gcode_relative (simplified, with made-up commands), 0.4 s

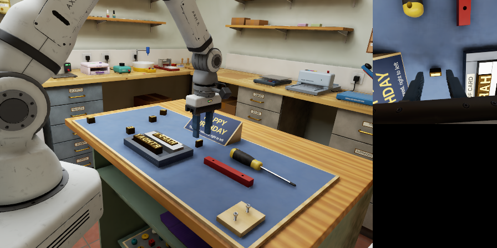R 498 -237 63, 0 0 -100, -86 50 0, 41. Base. Camera -251 -420 360, 90 28 -33, 32 -95 5

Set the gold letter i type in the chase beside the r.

G91 G1 X-0.2 Y1.5 Z-19.0 A-0.1 B0.3 C0.0 S40.5
